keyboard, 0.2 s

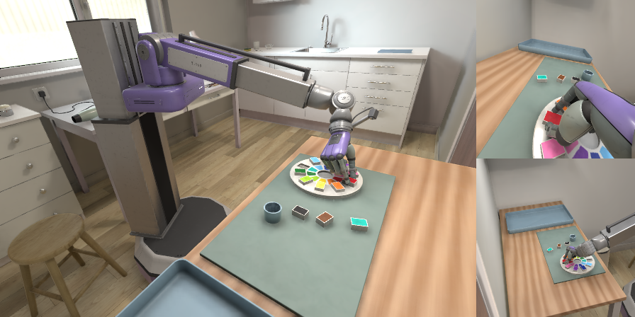R 292 404 582, 30 88 -36, -73 -2 -68, 3, tips 15 29 122, 16 63 122, 7 32 70, -8 28 64, -17 31 56. Base. Camera 1245, -3 48 88, 100 6 0

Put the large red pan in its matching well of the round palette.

> f1 x3 thumb -1 -9 3 index -1 7 1 little 0 0 -1
